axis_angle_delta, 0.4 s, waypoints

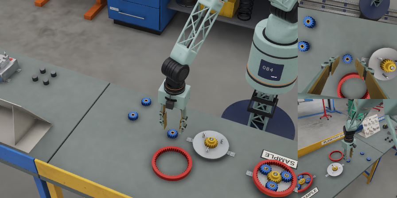R 802 -315 63, 0 0 -100, -2 100 0, 69. Camera 1998 112 1479, -65 -30 -70, -41 91 -1

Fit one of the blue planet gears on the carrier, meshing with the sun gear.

position: 0.0 0.0 -3.3; rotation: -0.62 -0.01 -0.78 0.6; gripper: 6.1
